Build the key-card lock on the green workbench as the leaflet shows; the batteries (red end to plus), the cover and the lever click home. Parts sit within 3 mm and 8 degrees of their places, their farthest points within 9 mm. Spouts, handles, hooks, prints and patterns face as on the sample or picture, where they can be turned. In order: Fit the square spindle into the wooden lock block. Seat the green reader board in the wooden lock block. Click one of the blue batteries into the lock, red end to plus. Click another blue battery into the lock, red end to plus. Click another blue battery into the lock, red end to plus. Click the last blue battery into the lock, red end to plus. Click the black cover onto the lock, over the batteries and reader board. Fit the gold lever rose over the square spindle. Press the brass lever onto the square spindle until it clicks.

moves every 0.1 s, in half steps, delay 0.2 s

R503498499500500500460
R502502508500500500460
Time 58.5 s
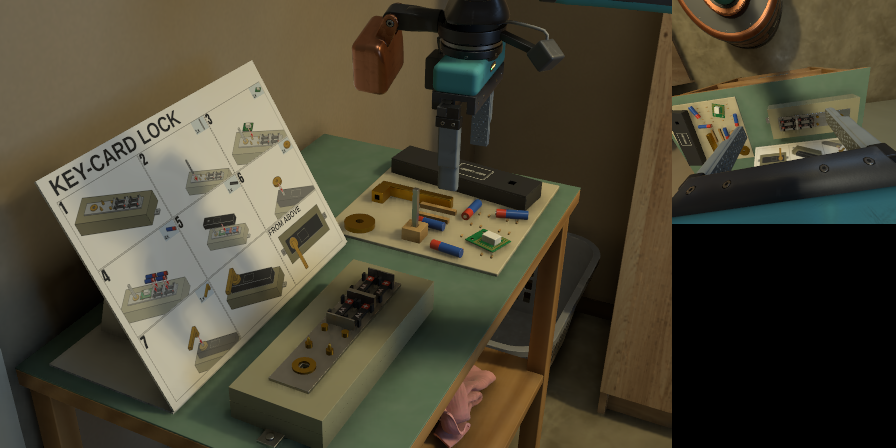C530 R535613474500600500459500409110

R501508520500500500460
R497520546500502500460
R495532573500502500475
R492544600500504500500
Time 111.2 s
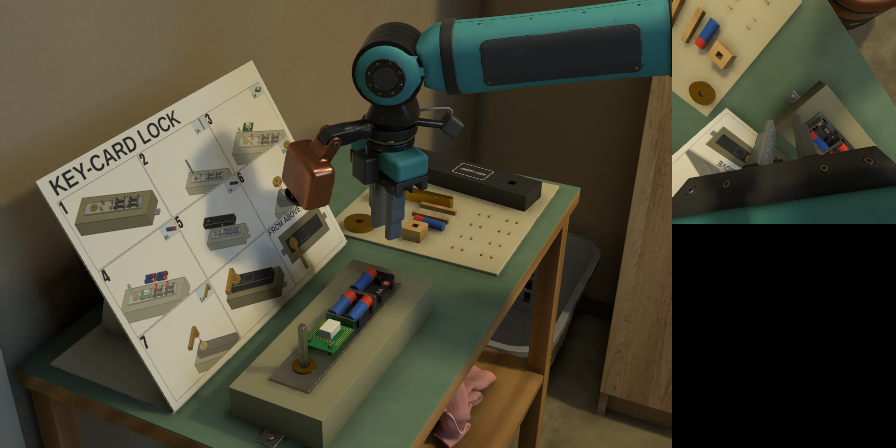C530 R516654510498600504544505410025

R560522620510594499500
R555530610508586498500
R550538596509576497500
R535542571507554497500
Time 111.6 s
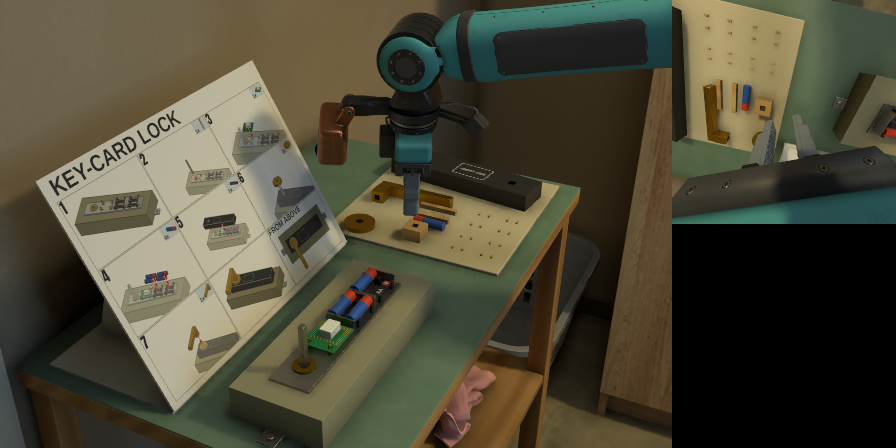C530 R526657531501600509486509401025

R524540544507534497500
R511526519503516499500
hold
hold
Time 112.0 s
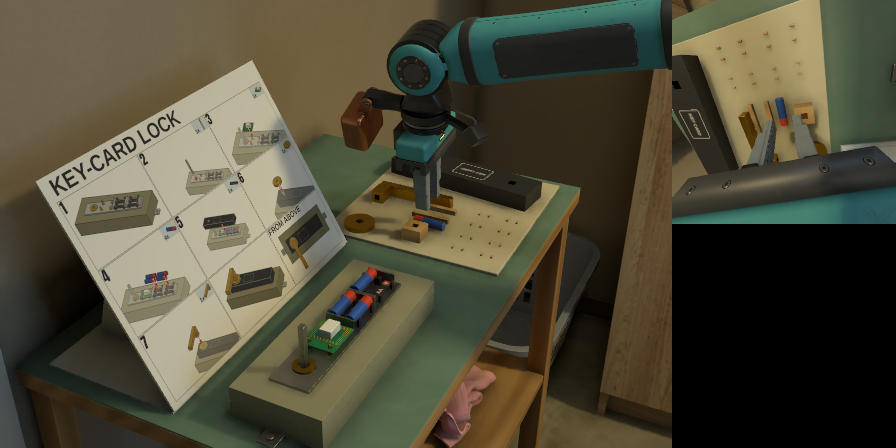C530 R533664545506599511451513414025

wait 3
R501498498
R499498497
hold
hold
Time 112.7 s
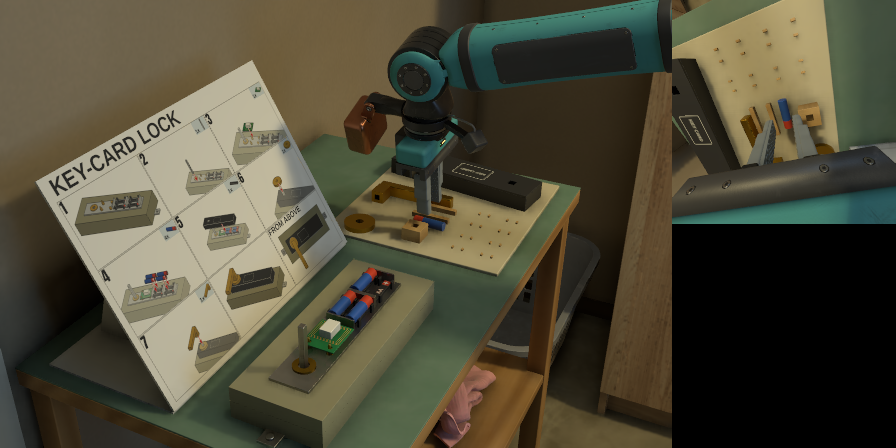C530 R534666546507599512449514415025

hold
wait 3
R503504499500500500494
R504514500
R503528502
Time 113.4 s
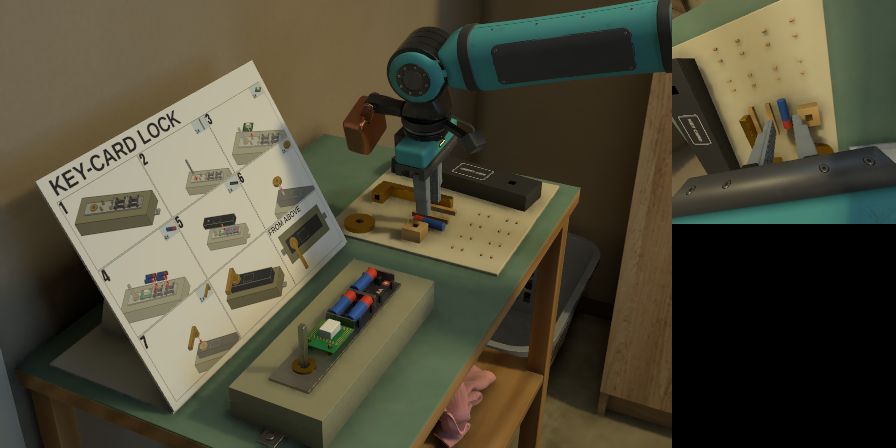C530 R533666546507599512449514415023

R505536503
R505534503
R505526503
R502512501
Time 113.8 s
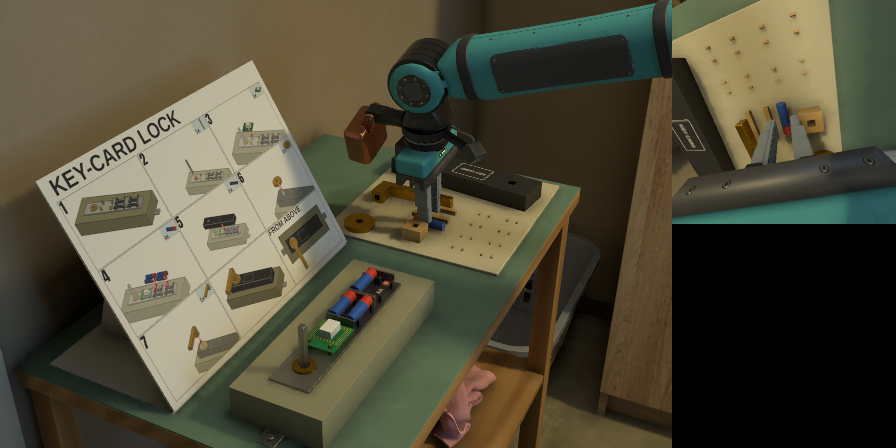C530 R534671546507599512449514415019

hold
hold
R501498498500500500481
hold
